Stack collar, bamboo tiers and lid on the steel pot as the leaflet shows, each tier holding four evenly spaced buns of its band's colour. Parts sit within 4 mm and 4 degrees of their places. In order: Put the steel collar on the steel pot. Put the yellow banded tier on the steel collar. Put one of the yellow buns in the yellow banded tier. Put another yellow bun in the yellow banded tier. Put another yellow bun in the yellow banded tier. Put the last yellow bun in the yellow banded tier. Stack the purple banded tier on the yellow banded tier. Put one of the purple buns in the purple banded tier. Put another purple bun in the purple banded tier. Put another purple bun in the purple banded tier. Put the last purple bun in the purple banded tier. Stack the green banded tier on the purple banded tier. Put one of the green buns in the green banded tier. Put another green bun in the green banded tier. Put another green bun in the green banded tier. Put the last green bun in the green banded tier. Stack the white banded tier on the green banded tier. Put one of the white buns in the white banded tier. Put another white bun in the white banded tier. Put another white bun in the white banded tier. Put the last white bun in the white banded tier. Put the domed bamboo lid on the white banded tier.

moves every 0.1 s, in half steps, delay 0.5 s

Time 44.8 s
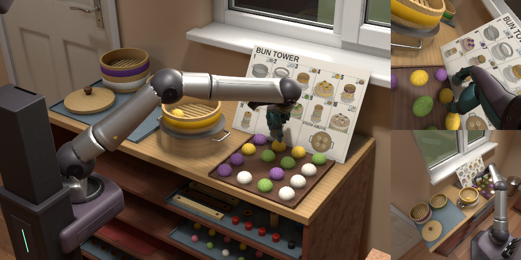C531 R557745643508600501484500599060t515509624i524584625m506584625r490540566l479539560e475676600

hold
hold
R497496502
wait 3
R496528500t500505500i500494500m500495500
R495554499
R495560499t500505500i500494500
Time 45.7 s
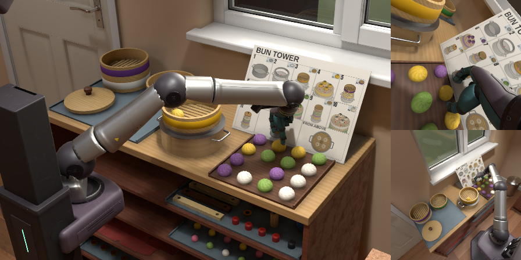C531 R559746643509600501484500599060t515509624i524584625m506584625r490540566l479539560e477679599

R497544499t500504500i500495500m500496500
R497524499t500504500i500495500m500496500
Rt500504500m500496500
Rt500504500i500496500m500496500
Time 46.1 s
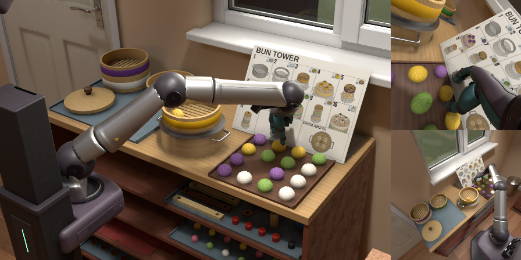C531 R559747643509600501484500599058t515510624i524583625m506583625r490540566l479539560e477679600

Rt500499500i500496500m500496500
Ri500501500m500496500
Rt500502500i499500500m500501500
R499498498t501509499i499498500m500500499r500501498l500500498
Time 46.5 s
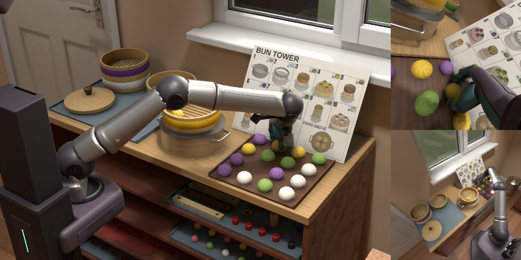C531 R558756643509600502484500599044t515516624i524575625m506576625r490540566l479539560e478681599

R499494498r500500497
R499482498t500506500m500497500l500500497
R494466501i500496500m500496500r500500497
R475444510r500500497l500500498
R453426518t500506499i500495499m500496499l500501498
R426414529t500507499r499501498l500501498
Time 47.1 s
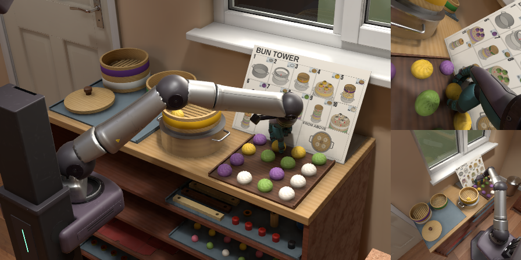C531 R558756643509600501484500599041t515517624i523574625m506574625r490540566l479539559e478681599

R412406535e421414511
R400406539e412414511
R397408541r500501499l500500499e408420509
R392412541e405426504
